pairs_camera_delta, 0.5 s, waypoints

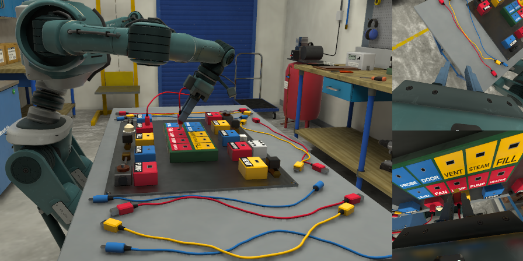R -39 -41 1029, -52 84 17, 14 28 -95, 18. L -177 -310 1569, 43 89 -12, -63 20 -75, 36. Base. Camera 336, 0 -96 -27

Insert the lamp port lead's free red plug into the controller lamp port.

R: position x=+3 y=+18 z=+2 rotation rx=-0.5 ry=+0.5 rz=+0.1 grip=-17 | L: position x=+0 y=+0 z=+0 | base forward=+0 left=+0 turn_left=+0.0
